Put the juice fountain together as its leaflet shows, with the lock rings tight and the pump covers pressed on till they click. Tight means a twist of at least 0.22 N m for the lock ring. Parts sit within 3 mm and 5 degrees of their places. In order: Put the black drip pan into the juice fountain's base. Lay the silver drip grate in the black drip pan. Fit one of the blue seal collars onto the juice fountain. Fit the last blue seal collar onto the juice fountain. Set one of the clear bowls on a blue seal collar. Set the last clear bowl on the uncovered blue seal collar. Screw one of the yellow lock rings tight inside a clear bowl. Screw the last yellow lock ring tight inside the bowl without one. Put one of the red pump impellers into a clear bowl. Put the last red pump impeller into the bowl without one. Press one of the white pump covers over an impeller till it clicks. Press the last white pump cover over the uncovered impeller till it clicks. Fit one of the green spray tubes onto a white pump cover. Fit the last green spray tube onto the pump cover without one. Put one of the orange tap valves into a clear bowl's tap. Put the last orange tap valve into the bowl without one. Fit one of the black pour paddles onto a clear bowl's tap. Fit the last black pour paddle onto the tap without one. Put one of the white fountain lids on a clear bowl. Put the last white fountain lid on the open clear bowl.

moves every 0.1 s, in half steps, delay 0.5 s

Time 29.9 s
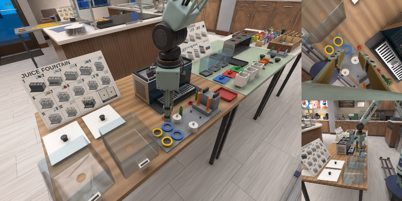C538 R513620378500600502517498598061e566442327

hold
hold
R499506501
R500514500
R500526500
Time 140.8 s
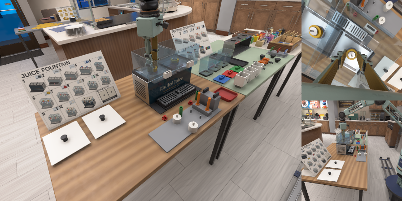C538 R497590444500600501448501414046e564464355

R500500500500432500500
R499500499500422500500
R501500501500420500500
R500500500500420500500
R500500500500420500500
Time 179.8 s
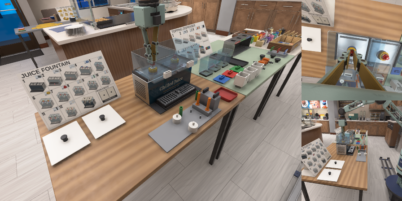C538 R497580444500600500578500562013e565461353

R500510500
R500510500
R500500500
hold
hold
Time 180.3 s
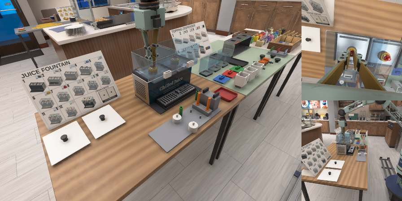C538 R497583444500600500578500562013e565462354

hold
hold
hold
R500500500500500500510
hold
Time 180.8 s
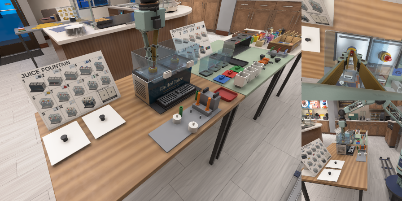C538 R497583444500600500578500562013e565462354

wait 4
R500490500
R501478499
R506460492
R512448481500500500528
R522436462
R531434445
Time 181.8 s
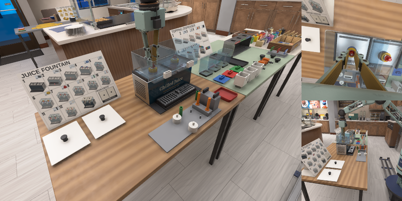C538 R497583444500600500578500562024e565462354

R539434433
R542442427
R546460422
R547480418
R544508420
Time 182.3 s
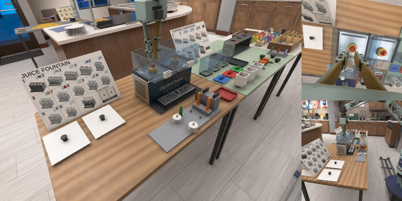C538 R500572439500600500578500562024e569454348

R543534425
R541560431
R539572436
R536578438
R535578440
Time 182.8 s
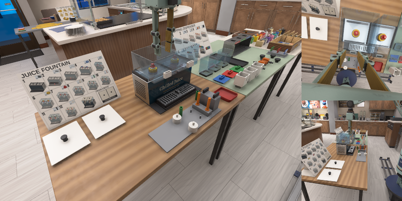C538 R511559421499600502578500562052e581435330

R535576440
R536576438
R536576438
R536576438
R536576438
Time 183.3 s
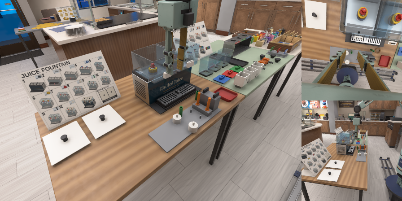C538 R523575400499600501578500562052e587429321

R535576440
R531572448
R526564458
R516548473
R508528488
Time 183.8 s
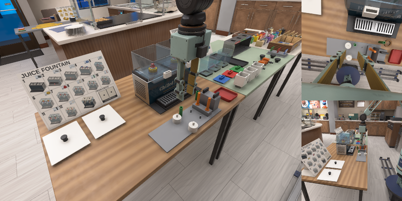C538 R533597383500600501578500562052e586428319

R504510496
R501502499
hold
hold
R500508500
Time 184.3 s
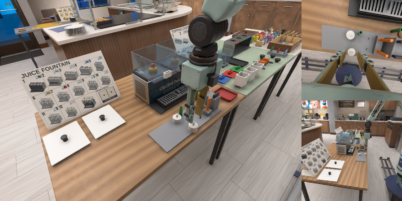C538 R540616371500600501578500562052e582431322

R500518500
R500532500
R500542500
R500544500
R500538500
